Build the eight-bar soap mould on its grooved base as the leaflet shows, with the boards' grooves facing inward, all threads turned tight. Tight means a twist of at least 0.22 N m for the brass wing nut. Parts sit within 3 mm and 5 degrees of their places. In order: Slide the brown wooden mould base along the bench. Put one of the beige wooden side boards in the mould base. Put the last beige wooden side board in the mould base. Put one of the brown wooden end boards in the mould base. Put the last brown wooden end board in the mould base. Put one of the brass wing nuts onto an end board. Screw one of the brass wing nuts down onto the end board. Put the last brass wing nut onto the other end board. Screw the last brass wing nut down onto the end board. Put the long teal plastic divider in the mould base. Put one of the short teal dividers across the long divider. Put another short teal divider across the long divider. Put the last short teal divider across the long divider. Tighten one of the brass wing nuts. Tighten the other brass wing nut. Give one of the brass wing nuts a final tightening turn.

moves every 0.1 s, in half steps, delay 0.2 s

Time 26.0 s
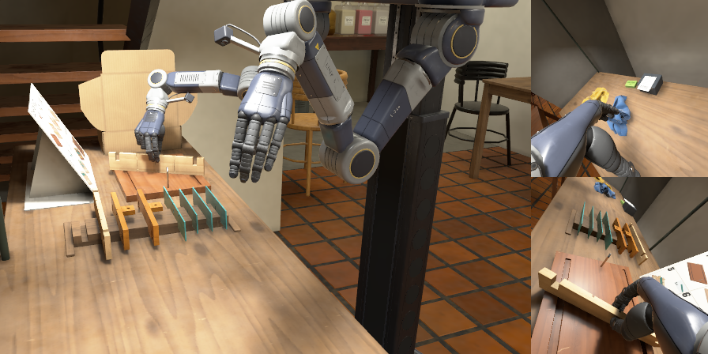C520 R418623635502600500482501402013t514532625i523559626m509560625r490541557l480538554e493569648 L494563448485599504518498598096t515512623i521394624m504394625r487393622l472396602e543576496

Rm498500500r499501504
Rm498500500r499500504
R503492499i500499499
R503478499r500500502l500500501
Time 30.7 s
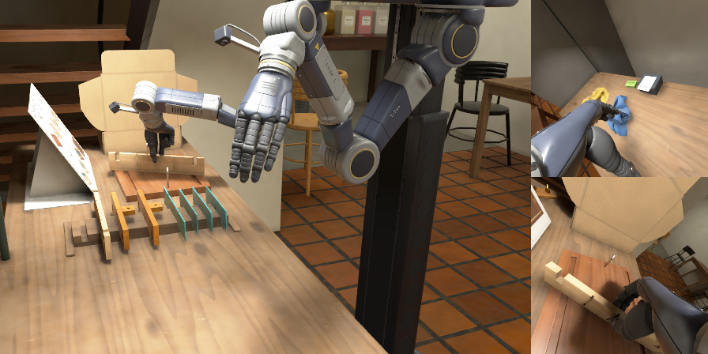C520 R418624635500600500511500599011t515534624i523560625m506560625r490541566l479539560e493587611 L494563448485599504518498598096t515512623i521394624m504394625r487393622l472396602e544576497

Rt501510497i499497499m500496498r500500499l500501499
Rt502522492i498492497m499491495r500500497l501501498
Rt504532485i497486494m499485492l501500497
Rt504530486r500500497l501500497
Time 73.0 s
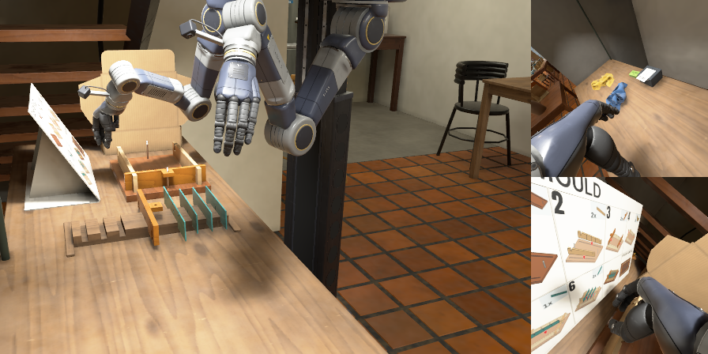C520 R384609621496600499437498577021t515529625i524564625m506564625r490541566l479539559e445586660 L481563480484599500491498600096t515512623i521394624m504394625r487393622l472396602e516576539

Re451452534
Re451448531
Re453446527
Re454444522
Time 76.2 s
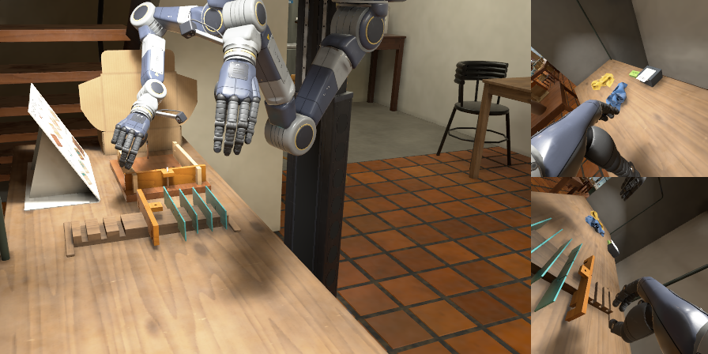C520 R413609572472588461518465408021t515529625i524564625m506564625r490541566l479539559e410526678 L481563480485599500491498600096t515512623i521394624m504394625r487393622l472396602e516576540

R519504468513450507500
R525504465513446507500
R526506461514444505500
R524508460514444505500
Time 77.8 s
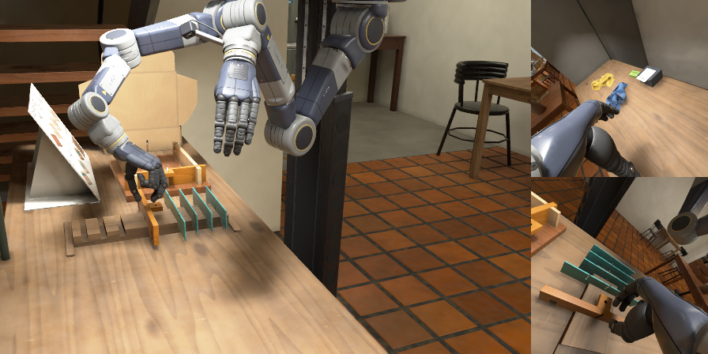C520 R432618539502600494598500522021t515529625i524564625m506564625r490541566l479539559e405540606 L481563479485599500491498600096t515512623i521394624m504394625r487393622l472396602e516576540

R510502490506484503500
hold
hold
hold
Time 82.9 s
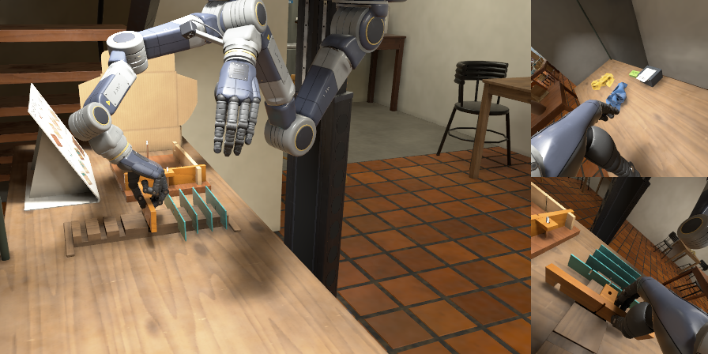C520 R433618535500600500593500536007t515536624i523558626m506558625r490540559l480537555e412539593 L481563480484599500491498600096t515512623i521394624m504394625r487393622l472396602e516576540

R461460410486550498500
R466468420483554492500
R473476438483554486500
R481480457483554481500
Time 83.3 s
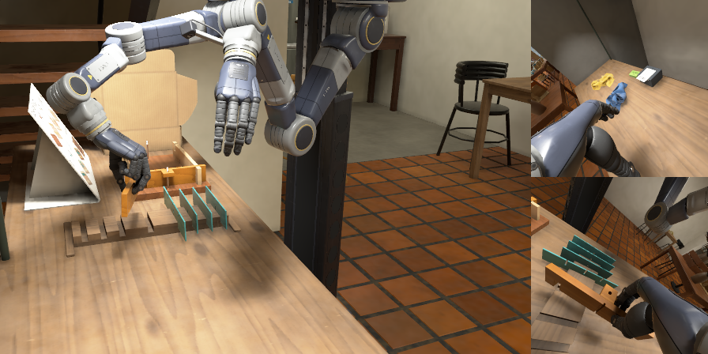C520 R426604519499600492600501508007t515536624i523558626m506558625r490540559l480537555e413534590 L481563479484599500491498600096t515512623i521394624m504394625r487393622l472396602e516576540

R486484468484554476500
R489486473482552475500
R492488479482550475500
R495488482484550474500
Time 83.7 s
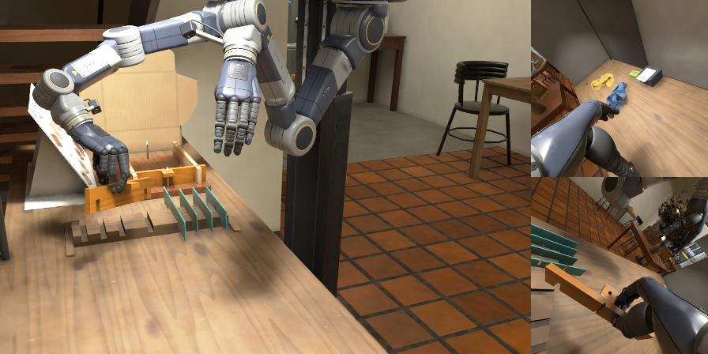C520 R421600507507598479594487468007t515536624i523558626m506558625r490540559l480537555e410537596 L481563480484599500491498600096t515512623i521394624m504394625r487393622l472396602e516576540

R498488484482550472500
R498488487482550472500
R498488490482548472500
R500490489482548472500
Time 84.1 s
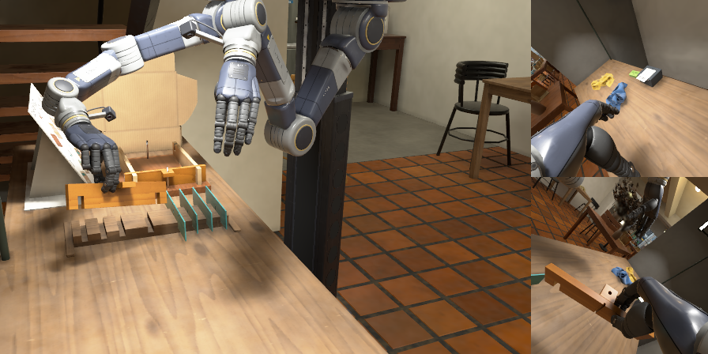C520 R419597502515592463571464439007t515536624i523558626m506558625r490540559l480537555e406545609 L481563480484599500491498600096t515512623i521394624m504394625r487393622l472396602e516576540

R501492490481548471500
R503492491481548471500
R504490493482548472500
R504490493482548472500
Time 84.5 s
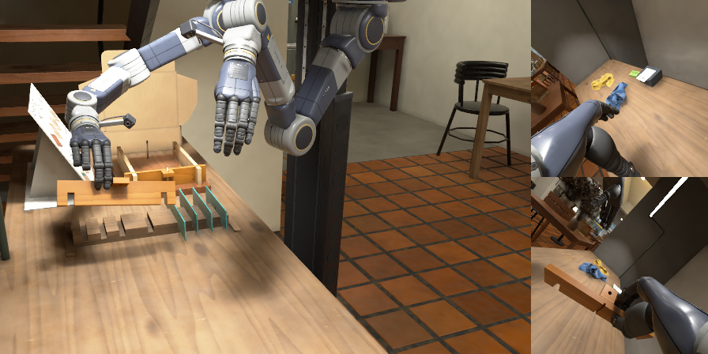C520 R419595499517582445535443426007t515536624i523558626m506558625r490540559l480537555e407556621 L481563480484599500491498600096t515512623i521394624m504394625r487393622l472396602e516576540

R505492491482548469500
R505492491481548471500
R507490490482548472500
R507488490481548471500
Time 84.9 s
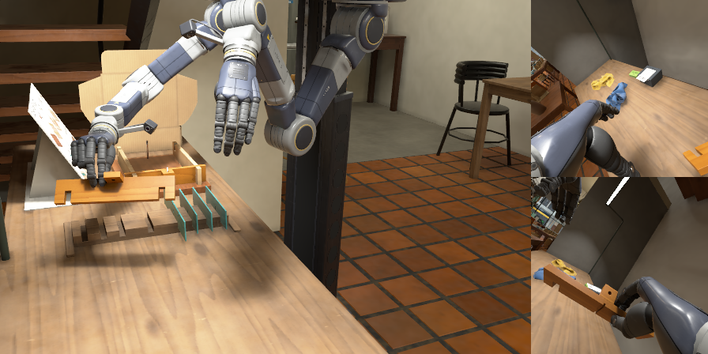C520 R419593496511570430493430429007t515536624i523558626m506558625r490540559l480537555e415569628 L481563480484599500491498600096t515512623i521394624m504394625r487393622l472396602e516576540

R507490490481548471500e630578474
R504498493485548472500
R504494493484546474500
R506492494484540476500
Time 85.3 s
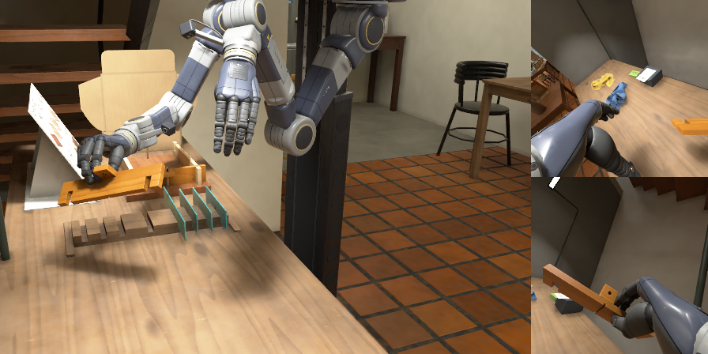C520 R419591493498559419454427448007t514536624i523558626m506558625r490540559l480537555e438587626 L481563480485599500491498600096t515512623i521394624m504394625r487393622l472396602e516576540

R506490494487532482500
R504490496491524486500
R503494497494512492500
hold
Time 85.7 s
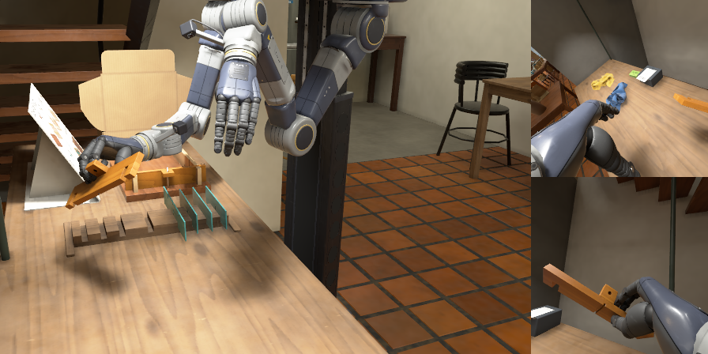C520 R419590491483552416430434473007t514536624i523558626m506558625r490540559l480537555e450591619 L482563479484599500491498600096t515512623i521394624m504394625r487393622l472396602e516576539

hold
hold
hold
hold
hold
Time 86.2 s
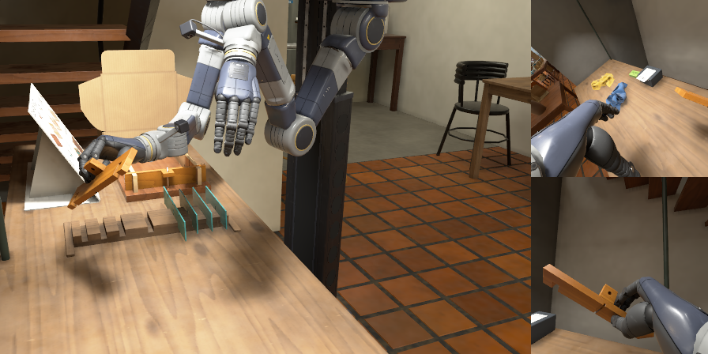C520 R419589491480551416426436479007t514536624i523558626m506558625r490540559l480537555e450590617 L481563480484599500491498600096t515512623i521394624m504394625r487393622l472396602e516576539

R503498500
hold
R501498501
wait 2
R501496525500506497500
R500494552503514494500
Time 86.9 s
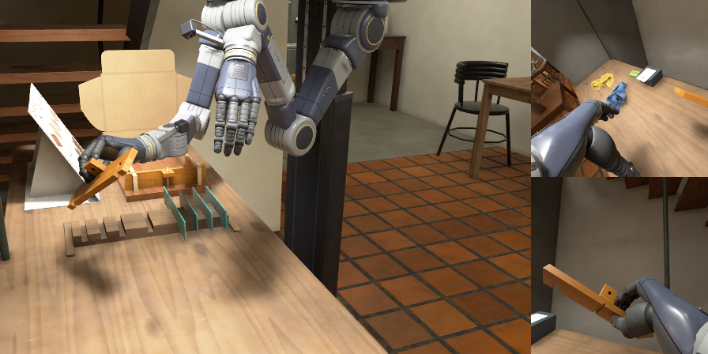C520 R419589491480551416426436479007t514536624i523558626m506558625r490540559l480537555e450590617 L481563479484599500491498600096t515512623i521394624m504394625r487393622l472396602e516576539

R500494578504520490500
R500492596504524487500
R500492610505526486500
R497492619504530484500
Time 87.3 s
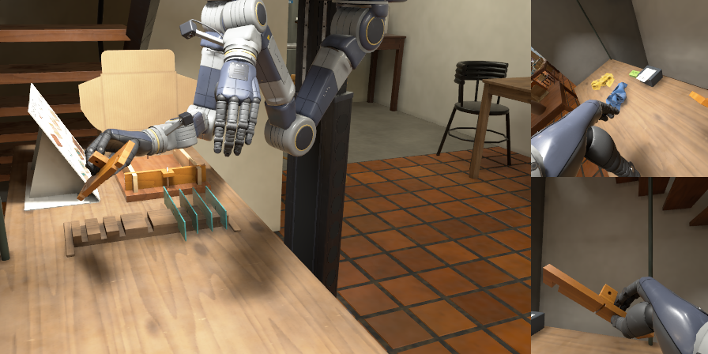C520 R419588503474554420421441486007t514536624i523558626m506558625r490540559l480537555e455593624 L481563479484599500491498600096t515512623i521394624m504394625r487393622l472396602e516576539

R499494623505532483500
R497494625505532483500
R497496625505532483500
R497496625508532483500
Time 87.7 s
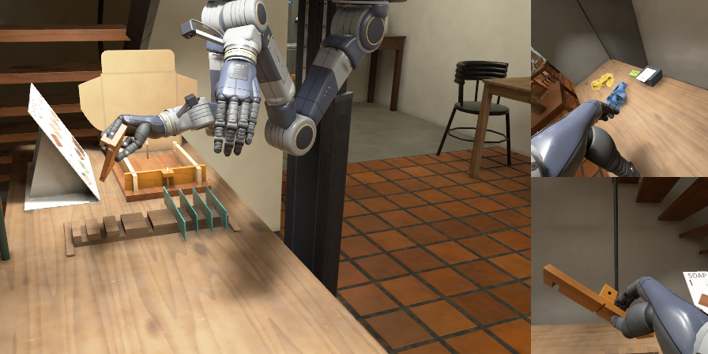C520 R419587529464561429413451503007t514536624i523558626m506558625r490540559l480537555e469596637 L481563480484599500491498600096t515512623i521394624m504394625r487393622l472396602e516576539

R497498625508532483500
R496500623507532481500e563480541
R496502623508534480500e562478537
R496502623508534480500
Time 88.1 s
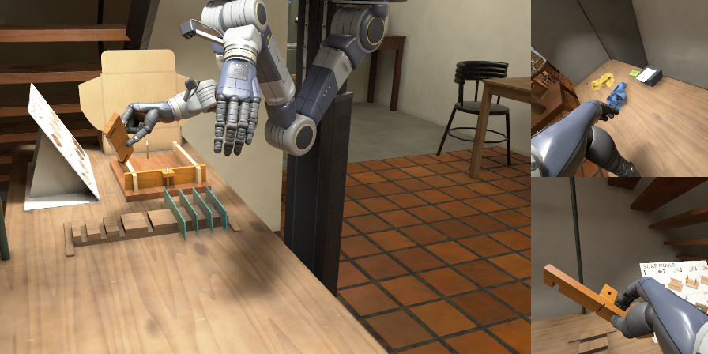C520 R418587557457569442410463522007t514536624i523558626m506558625r490540559l480537555e483593650 L481563480484599500491498600096t515512623i521394624m504394625r487393622l472396602e516576539

R496504623508534480500
R496508623509534479500
R496510623509534479500
R495512625509534479500
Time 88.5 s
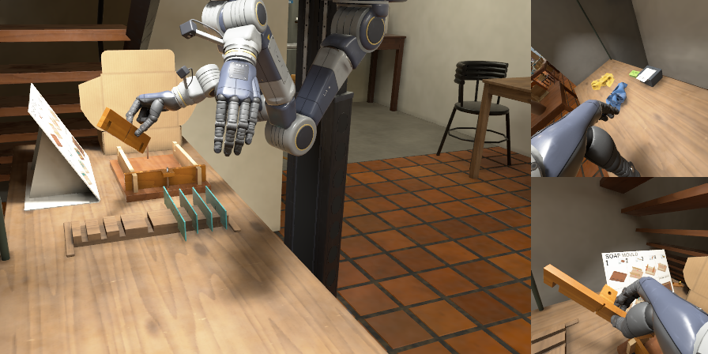C520 R417588584456579457413475542007t515536624i523558626m506558625r490540559l480537555e497588658 L481563480484599500491498600096t515512623i521394624m504394625r487393622l472396602e516576539

R494516622509534479500
R494518622511534477500
R494520622511534474500e511498488
R494522619511534474500e487510493
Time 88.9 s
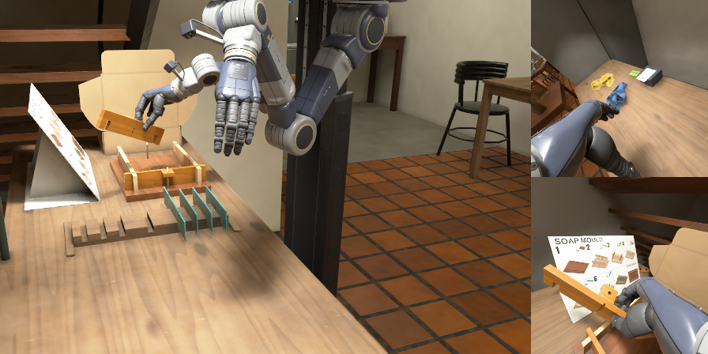C520 R416592611462588473423485562007t515536624i523558626m506558625r490540559l480537555e509581660 L481563480484599500491498600096t515512623i521394624m504394625r487393622l472396602e516576539

R493524618511534474500e477518489
R493526620511536474500e470524482
R493526620511536474500e466532457
R493526618511534474500e460538437
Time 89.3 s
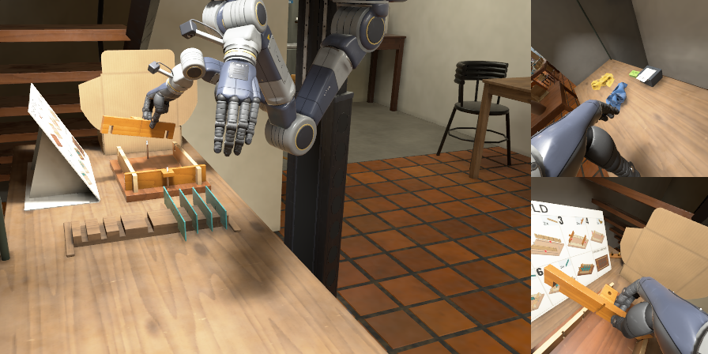C520 R415598638475596488439494579007t515536624i523558626m506558625r490540559l480537555e509582657 L481563480484599500491498600096t515512623i521394624m504394625r487393622l472396602e516576539

R494524602509528479500e455534443
R495524578508522483500
R497530547507514490500
R501534523504506496500
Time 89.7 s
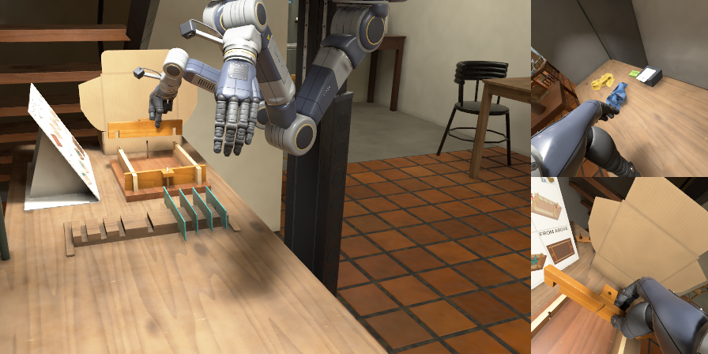C520 R414604662491600498458498591007t515536624i523558626m506558625r490540559l480537555e501589647 L481564480484599500491498600096t515512623i521394624m504394625r487393622l472396602e516576539

R502522510
hold
hold
hold
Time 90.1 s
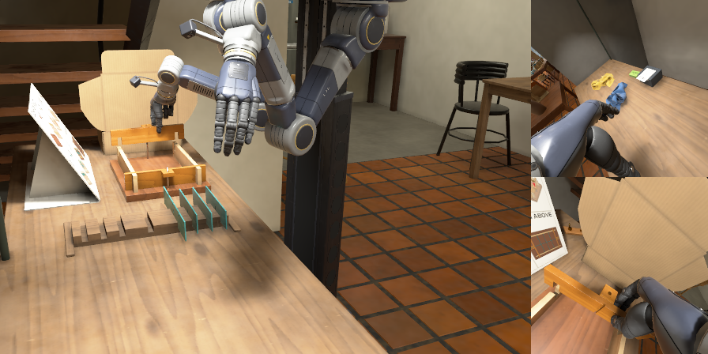C520 R414609667495600501462497592007t515536624i523558626m506558625r490540559l480537555e500590645 L481563480484599500491498600096t515512623i521394624m504394625r487393622l472396602e516576539

R501504499499500501500
R501508499496498502500
R501512499496498502500
R503512500
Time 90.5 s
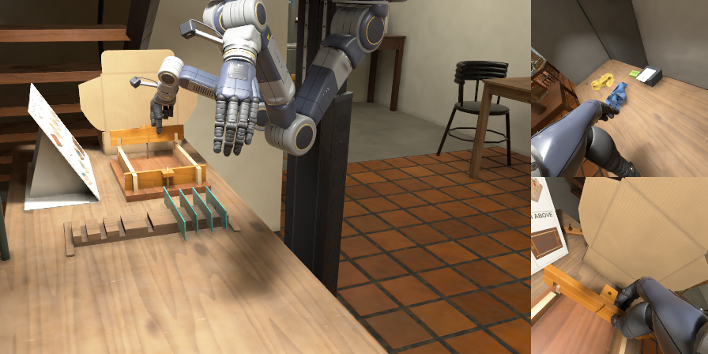C520 R414610666495600500461498592007t515536624i523558626m506558625r490540559l480537555e500589645 L481563480485599500491498600096t515512623i521394624m504394625r487393622l472396602e516576539

R501510501
R501508501
R500508500
R501506501
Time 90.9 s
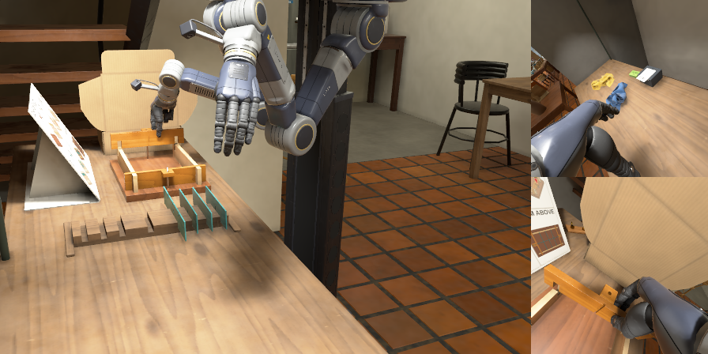C520 R414613666494600499461499592007t515536624i523558626m506558625r490540559l480537555e502589645 L481563480484599500491498600096t515512623i521394624m504394625r487393622l472396602e516576539

R501506501
R503506500
hold
hold
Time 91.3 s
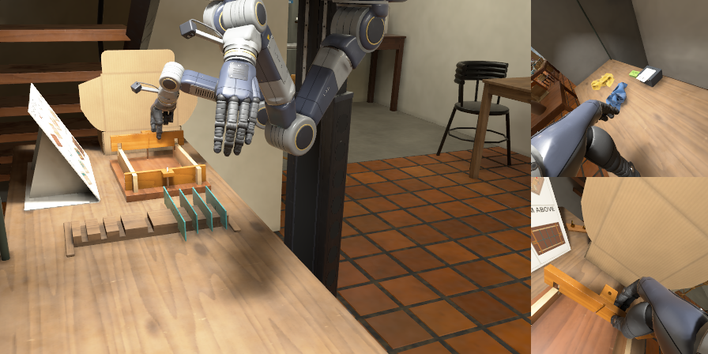C520 R414615666494600499461499592007t515536624i523558626m506558625r490540559l480537555e503588646 L481563480484599500491498600096t515512623i521394624m504394625r487393622l472396602e516576539

hold
R500506503499498501500
R502512504
R502514504500498500500
R501514501
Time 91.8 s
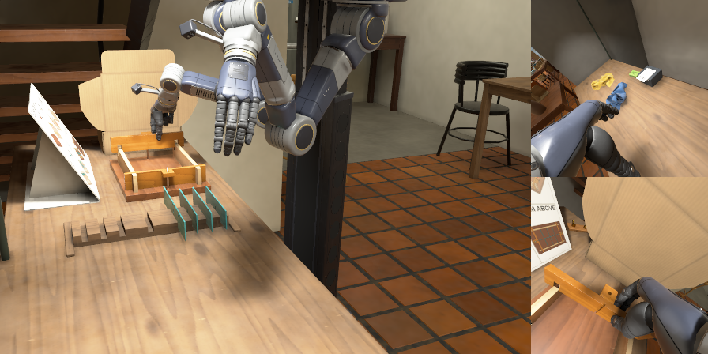C520 R414616666494600498460499592007t515536624i523558626m506558625r490540559l480537555e503588646 L481563480484599500491498600096t515512623i521394624m504394625r487393622l472396602e516576539

R501512501
R501508501
hold
R503500500
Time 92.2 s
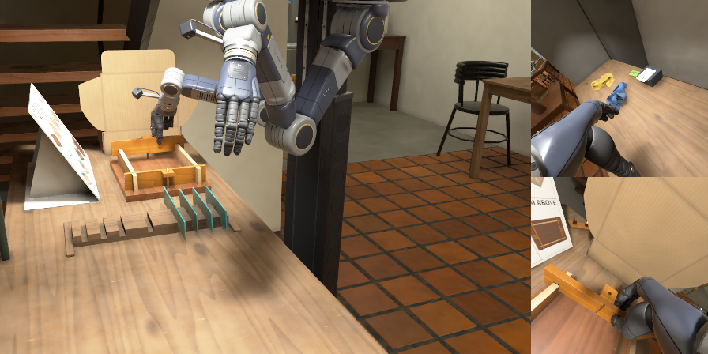C520 R414619667494600498460499591007t515536624i523558626m506558625r490540559l480537555e505587647 L481563480484599500491498600096t515512623i521394624m504394625r487393622l472396602e516576539

R501500499
R501500499
R501500499
hold
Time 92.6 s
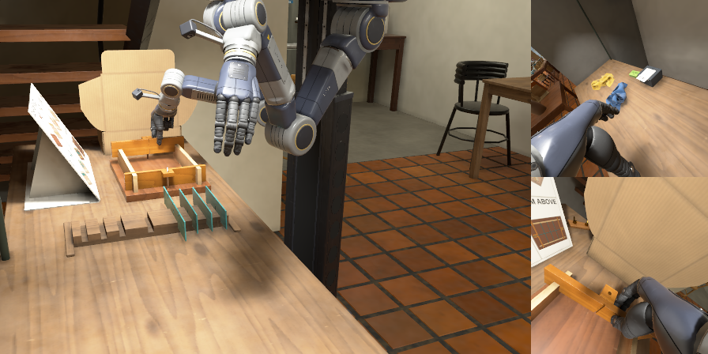C520 R414619666494600498460499591007t515536624i523558626m506558625r490540559l480537555e505587647 L481563480484599500491498600096t515512623i521394624m504394625r487393622l472396602e516576539

R501500501
R502500504
R500500506
R500500506
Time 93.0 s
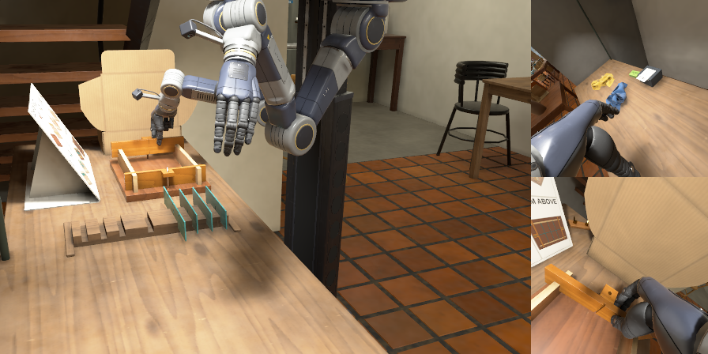C520 R414619666494600498460499591007t515536624i523558626m506558625r490540559l480537555e505587647 L481563480484599500491498600096t515512623i521394624m504394625r487393622l472396602e516576539

hold
hold
R503500500
R503500497
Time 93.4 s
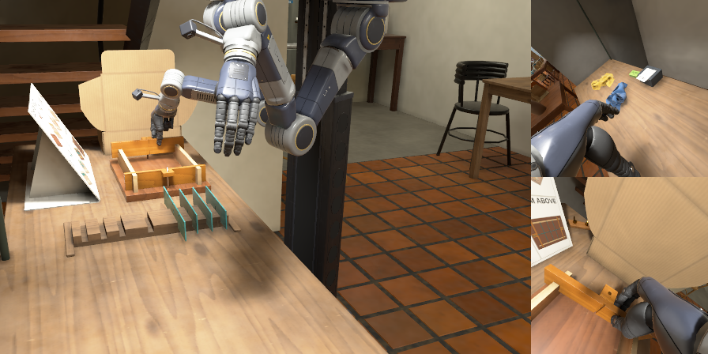C520 R414620667494600498459499591007t515536624i523558626m506558625r490540559l480537555e505587647 L481563479484599500491498600096t515512623i521394624m504394625r487393622l472396602e516576539

R501502499
R501504501
hold
hold
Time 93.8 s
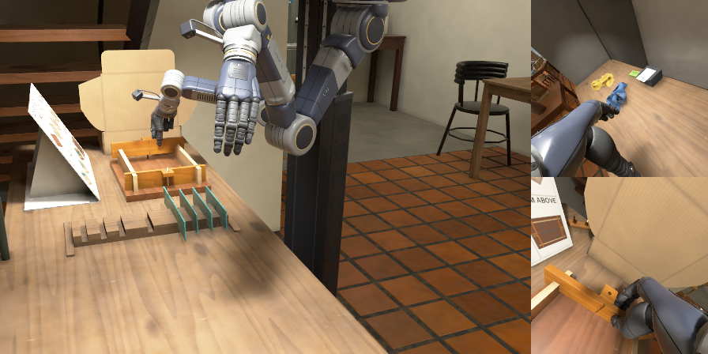C520 R414620666494600498460499591007t515536624i523558626m506558625r490540559l480537555e505587647 L481563480484599500491498600096t515512623i521394624m504394625r487393622l472396602e516576539

hold
R501506501
R501514501
R501518501
R501516501499500501500
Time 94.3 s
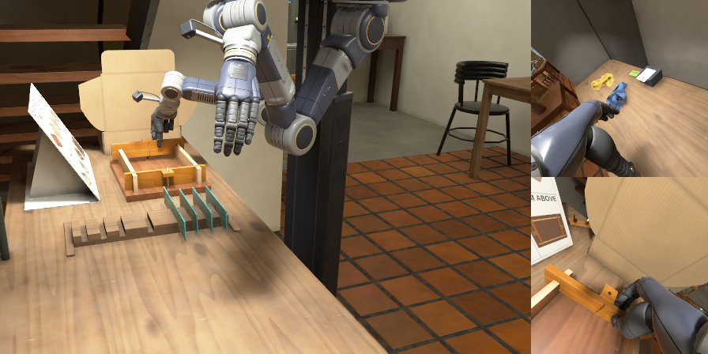C520 R414622667494600498460499591007t515536624i523558626m506558625r490540559l480537555e505587647 L481563480484599500491498600096t515512623i521394624m504394625r487393622l472396602e516576539

R501512501
R501508501
R501504501
hold
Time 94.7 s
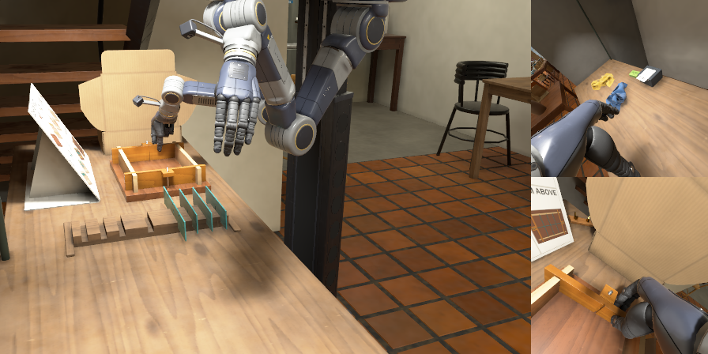C520 R414625667494600498460499591007t515536624i523558626m506558625r490540559l480537555e506586647 L481563480484599500491498600096t515512623i521394624m504394625r487393622l472396602e516576539

hold
R501500501t502517494i499491497m500493497l500500501
Rt501506498i500497499m500497499l500500501
Rt500499500i500501500m500501500l501500500
Rt500498500i499502500m500502500l501500500
Rt500497500i499503500m500503500
